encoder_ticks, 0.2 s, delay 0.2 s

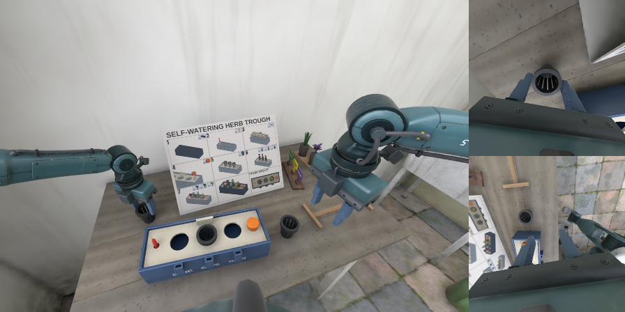R joints 101 51 -94 124 -82 90 132, 367 -177 244, 0 0 -100, -86 -50 0, 48. L joints 92 55 -119 93 89 -63 24, 469 326 65, 1 1 -100, -24 -97 -2, 57. Torso joints 484. Base. Head 4 38. Camera 115 5 574, 79 5 -62, 6 -100 0
3195,2628,984,3454,1119,3075,3552,48,3099,2671,698,3105,3062,1327,2324,57,484,0,0,2048,2089,2481

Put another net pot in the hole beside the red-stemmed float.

3195,2628,984,3455,1119,3075,3552,48,3114,2679,704,3117,3066,1309,2325,53,484,0,0,2048,2089,2481
